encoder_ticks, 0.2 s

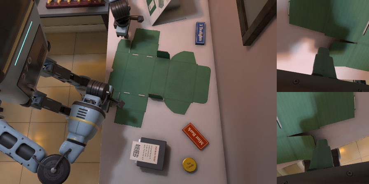R joints 93 28 -95 111 70 -84 85, 396 -87 41, 0 -1 -100, -1 -100 1, 0. L joints 89 61 -91 118 72 -79 59, 399 287 42, -1 1 -100, 0 -100 -1, 0. Torso joints 454. Base. Camera 660 -291 1005, -14 28 -95, 98 19 -9
3106,2370,966,3312,2847,1091,3017,0,3065,2739,1017,3390,2865,1153,2719,0,454,0,0,2048

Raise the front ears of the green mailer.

3091,2378,940,3298,2822,1125,3006,0,3039,2741,1004,3368,2840,1189,2704,0,454,0,0,2048
